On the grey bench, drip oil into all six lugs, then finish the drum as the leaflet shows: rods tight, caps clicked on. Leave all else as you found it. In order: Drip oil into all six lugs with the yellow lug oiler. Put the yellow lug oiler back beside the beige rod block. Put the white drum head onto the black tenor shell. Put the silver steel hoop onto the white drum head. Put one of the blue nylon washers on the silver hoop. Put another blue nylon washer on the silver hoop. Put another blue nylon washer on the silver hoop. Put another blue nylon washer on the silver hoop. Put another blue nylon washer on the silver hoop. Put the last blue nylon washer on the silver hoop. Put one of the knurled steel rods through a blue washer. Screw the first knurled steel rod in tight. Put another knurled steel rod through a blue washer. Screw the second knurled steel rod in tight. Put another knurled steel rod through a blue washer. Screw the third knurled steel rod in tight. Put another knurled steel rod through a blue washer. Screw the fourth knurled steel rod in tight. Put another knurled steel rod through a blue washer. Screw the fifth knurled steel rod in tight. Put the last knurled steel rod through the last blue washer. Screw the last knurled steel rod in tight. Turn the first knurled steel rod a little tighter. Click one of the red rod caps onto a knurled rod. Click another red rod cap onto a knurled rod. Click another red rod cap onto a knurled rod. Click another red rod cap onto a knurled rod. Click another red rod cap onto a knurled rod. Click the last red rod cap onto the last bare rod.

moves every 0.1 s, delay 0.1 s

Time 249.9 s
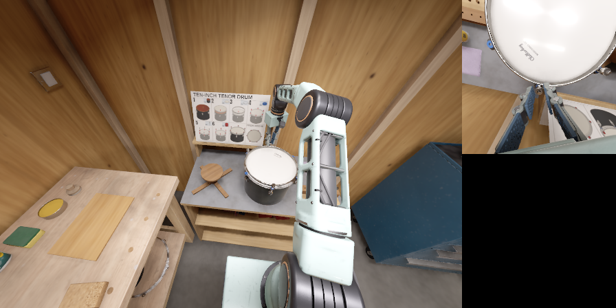C546 R555643415500600500411500454023e553549331

R500501500500442500500
R500501500500443500500e514504499
R500500500500441500500
R500499500500441500500
R499500500500442500500
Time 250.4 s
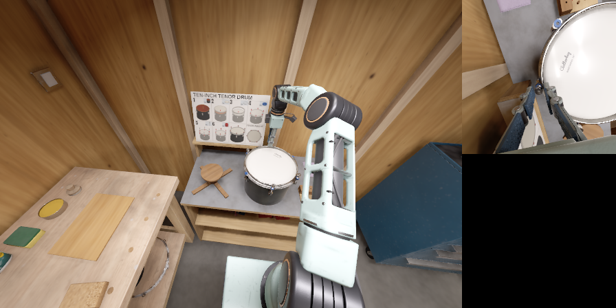C546 R554643415500600500500500400023e559551330

R500500500500443500500
R500500500500443500500
R500500500500442500500
R500500500499442500500
R500500500500454500485
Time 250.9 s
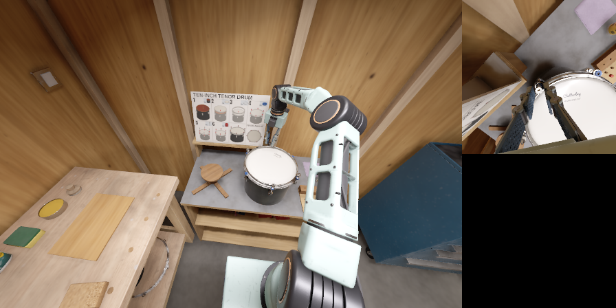C546 R554643415500600501582500443023e564554330

R500500500500478500500
hold
R500500500500500500500
hold
hold
R500500500500513500500
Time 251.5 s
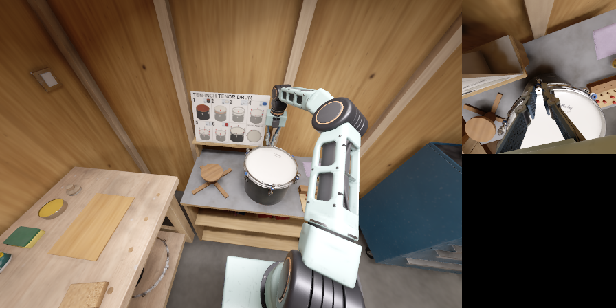C546 R555643415500600500598500481014e566555330

R500500500500536500500
R500500500500552500500
R500500500500557500500
R500500500500558500500e493497501
R500500500500559500500
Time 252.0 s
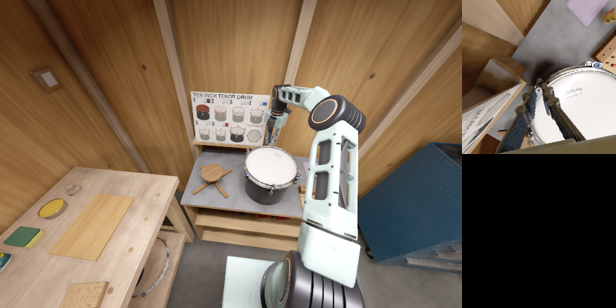C546 R554643415500600500573500432014e563553330

R500500500500558500500
R501500500500558500500
R501500499500557500500
R500500499499558499500
R500500499499558499500
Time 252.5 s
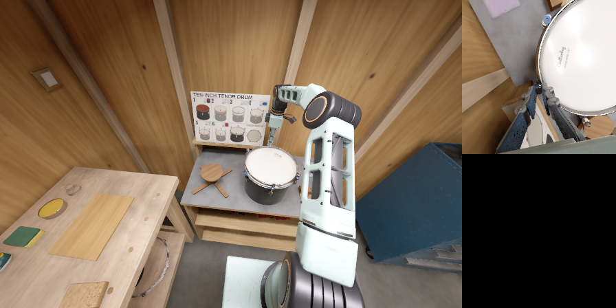C546 R555643416499600501463501407015e558550330

R500500499500559500500
R500500499500559500500
R499500500500558500500
R499500500500558500500
R500500500500558500500
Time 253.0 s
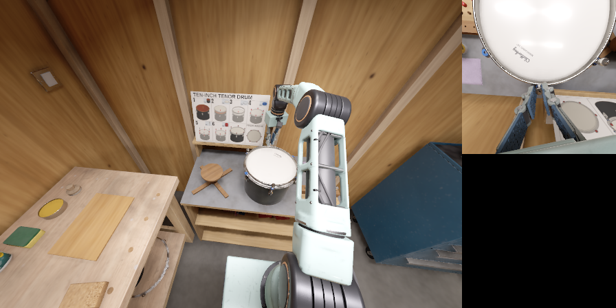C546 R555643415500600500401500489015e551549331

R500500500500558500500
R500500500500558500500
R500500500500559500500e492499501
R500500500500559500500
R500500500500559500500
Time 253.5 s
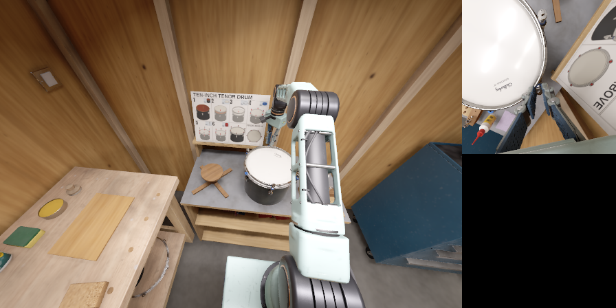C546 R555643415499600500444499583015e546548332

R501500499500559500500
R500500499500546500500
R500500499499522499500
R500500499499506499500
hold
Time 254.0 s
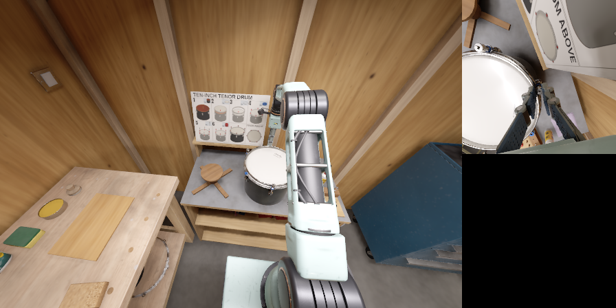C546 R554643415500600500524500597015e541549332

hold
R500500499500499500516
hold
hold
hold
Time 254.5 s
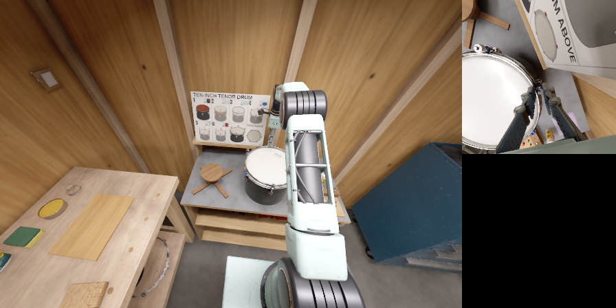C546 R555643415500600500525500597023e541549332

hold
hold
R500495500
R500487500
R507478496500491500494
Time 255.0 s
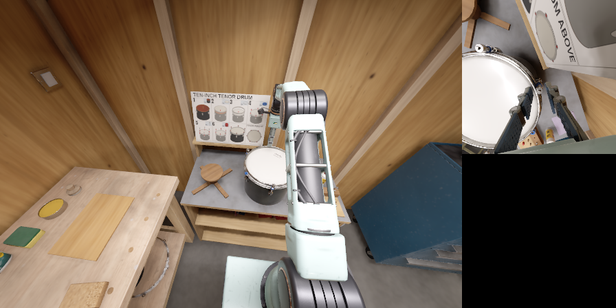C546 R554642415500600500525500597031e541548332

R518473490500473501500
R532481481500458501500
R544498474500451500500
R551512470499447500500
R552517469499445500500
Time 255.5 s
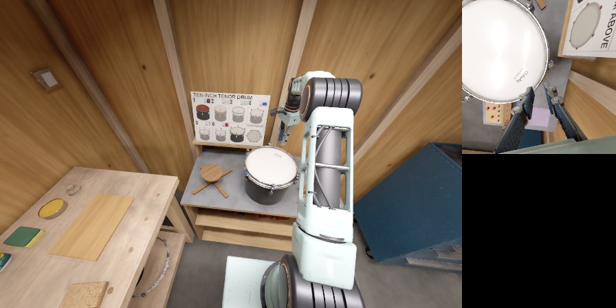C545 R567634408500600501471499596025e549539325

R552519469500445500500
R551520469500445500500
R550523470500445500500
R548527472500446500500e541508484
R547529472499446500500e541512485
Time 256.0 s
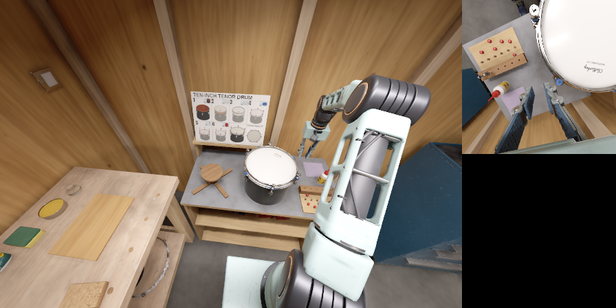C546 R597646390500600501401499515025e569537316

R547530471499445500500e540515484
R546531473500446500500
R546531472501446500500
R546530473501447500500
R544529474500449499500
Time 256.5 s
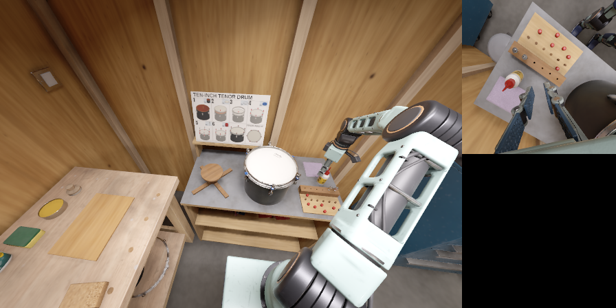C546 R623662375499600500435500424025e591546307

R536524479500457499500
R526517485500469500500
R514509491500483500500
R505504496500493499500
hold
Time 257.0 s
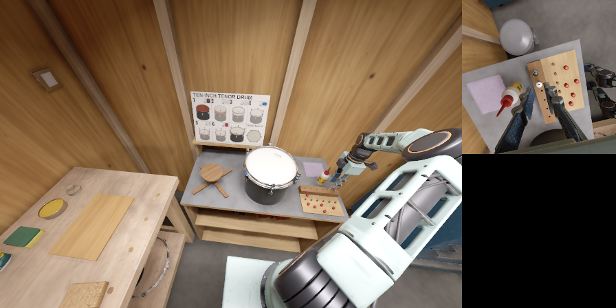C546 R637672366499600500488500401025e604556300

hold
hold
R501507501
R501513501
R500517501
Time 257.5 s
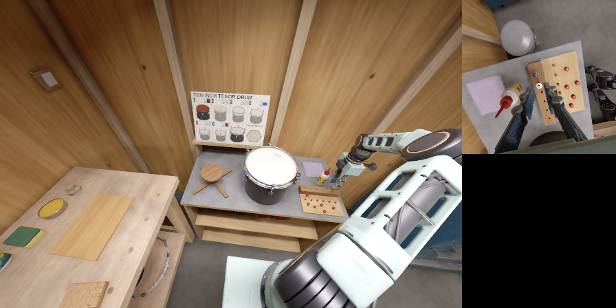C545 R638674367500600500488500401025e604556301

R500515500
R500514500
R500512500
R500507500
hold
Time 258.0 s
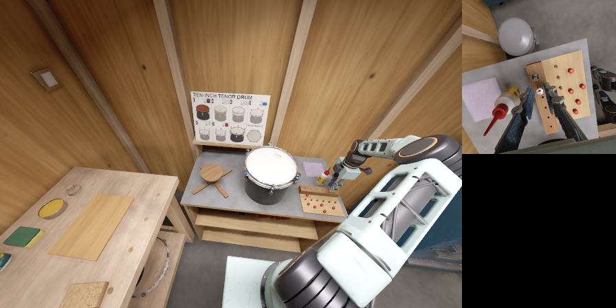C546 R638681367500600500488500401025e605561302

hold
R499500500500500500483
hold
R500500500
hold
hold
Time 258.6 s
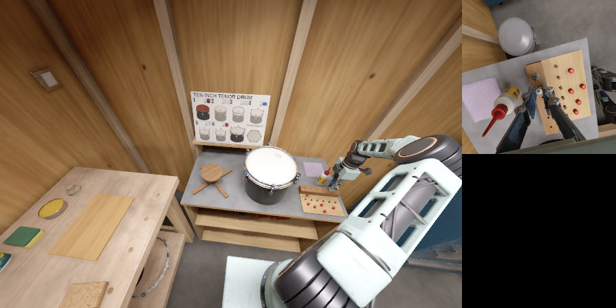C546 R637681367500600500488500401015e605562302

hold
R500491500
R500480500
R499463500500497500500
R496451500500492500500
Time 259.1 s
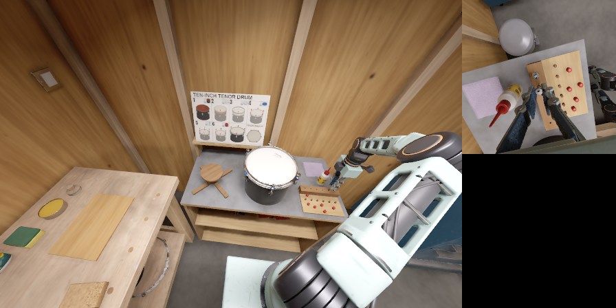C546 R637676367500600500489500401015e605559302

R485446500500486501500
R472449499500481501500
R460456500499479500500e485466485
R452462500499478500500e483469487
R449465501499478501500
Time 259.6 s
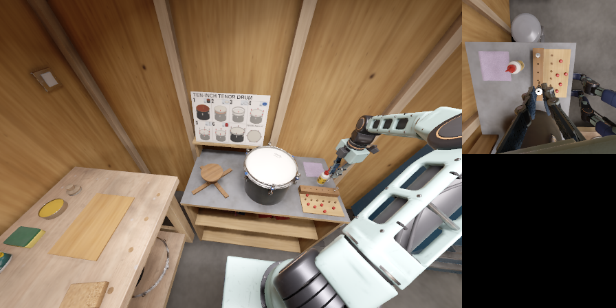C545 R624649366501600501520500402015e598541294

R448465500499478501500
R448465500500478501500
R448466500500478501500
R449466500499478501500
R447467501499478501500
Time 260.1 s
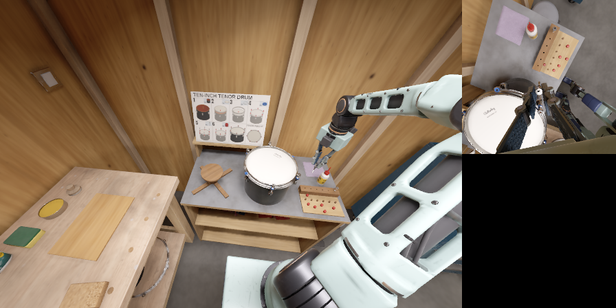C545 R599632366501600501554500416015e586525287

R445476501499478501500
R442485500499478501500
R440494500500478501500
R439500501500478501500
R437503501500478501500
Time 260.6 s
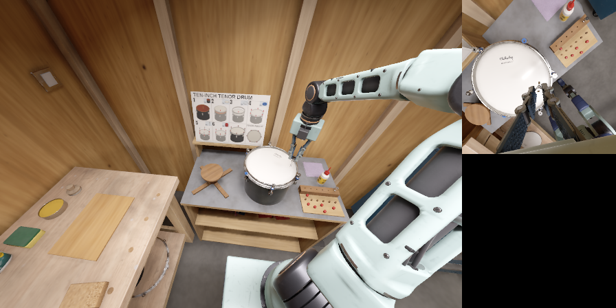C546 R565621366501600500586499449015e575517286

R438504501500479501500
R437504500500478501500e491504516
R439503499500478501500
R442504500500479500500
R447505500500481500500
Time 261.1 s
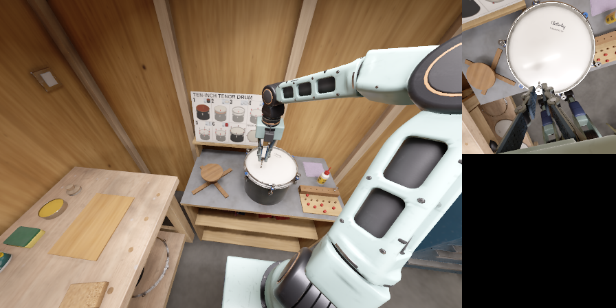C546 R534623366501600500599499484015e568518293

R463510500500486501500
R482513500500491501500
R495509500
R499504500500499501500
R501500500
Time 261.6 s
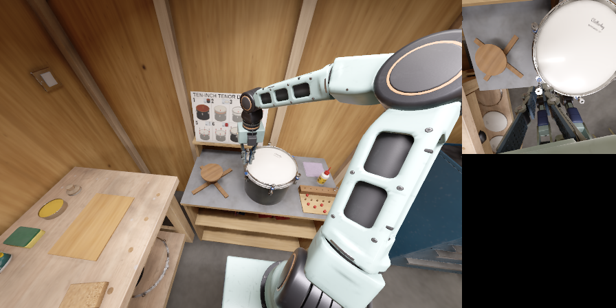C546 R518628366501600500600499507015e564521302

hold
hold
hold
R500506500
R500512499
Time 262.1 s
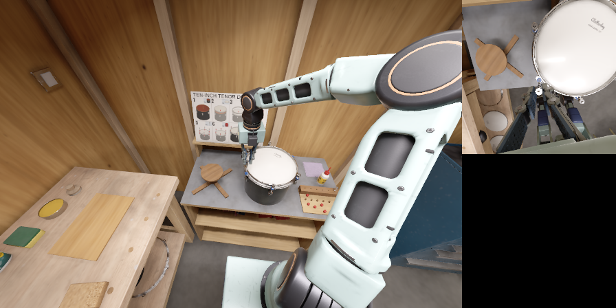C546 R518628366500600500600500507015e565521302

R500514499
R499512500
R500509500
R500507501
R500504500
